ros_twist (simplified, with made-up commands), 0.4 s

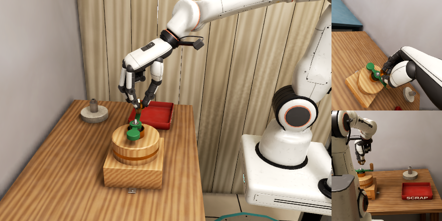R 533 83 256, 7 5 -100, 87 48 9, 7, tips 21 51 176, 34 80 178, 8 79 177, -14 59 81, -31 59 73. Base. Camera 348 844 641, 12 -87 -47, -99 -16 4

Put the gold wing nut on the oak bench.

twist: {linear: {x: -0.081, y: -0.188, z: -0.015}, angular: {x: -0.01, y: 0.00, z: -0.24}}
gripper: {position: 0.000}
thumb: {thumb_x: 0.000, thumb_y: 0.000, thumb_z: 0.000}
index: {index_x: 0.000, index_y: 0.000, index_z: 0.000}
middle: {middle_x: 0.000, middle_y: 0.000, middle_z: 0.000}
ring: {ring_x: 0.001, ring_y: 0.004, ring_z: -0.003}
little: {little_x: -0.001, little_y: 0.002, little_z: -0.001}
cmd_vel: {linear: {x: 0.000, y: 0.000}, angular: {z: 0.000}}
